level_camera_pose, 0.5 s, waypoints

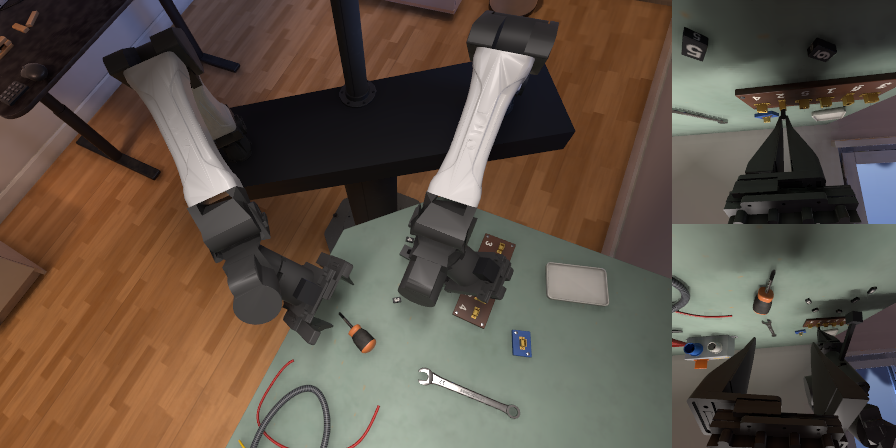R -96 623 131, 69 68 -26, 48 -16 86, 75. L 157 700 152, 65 66 -37, 49 0 87, 5. Camera 738, -14 90 40, 99 16 0
R476656283569568474548484586075 L539675288565566463549500587005

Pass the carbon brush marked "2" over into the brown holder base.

L539676288565566463549501587020
